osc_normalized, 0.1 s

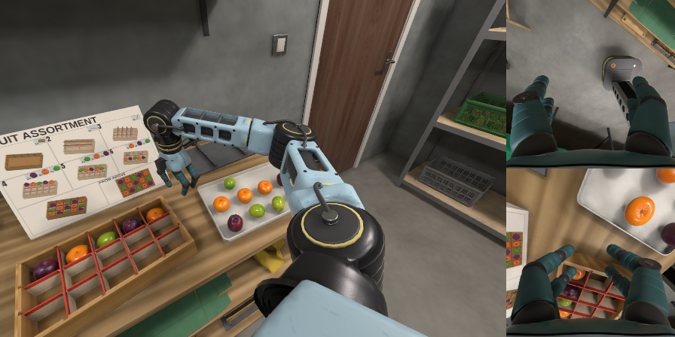R 510 -403 122, 6 -4 -100, -100 6 -7, 44, tips 19 -30 131, 19 30 131, -19 30 131, -19 -30 131. L 321 384 297, 0 0 -100, 0 -100 0, 112, tips 19 66 131, 19 -66 131, -19 -66 131, -19 66 131. Base. Head -62 38. Camera 93 -77 556, 37 -70 -61, -89 -46 0

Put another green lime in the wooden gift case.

[-0.068, -0.132, 0.002, -0.007, -0.008, 0.048, 0.22, 0.000, 0.000, 0.000, 0.000, 0.000, 0.000, 0.000, 0.000, 0.000, 0.000, 0.000, 0.000, 0.000, -0.002, 0.001, 0.000, 0.000, 0.000, -1.00, 0.000, 0.000, 0.000, 0.000, 0.000, 0.000, 0.000, 0.000, 0.000, 0.000, 0.000, 0.000, 0.000, 0.000, 0.000, 0.000, 0.000]
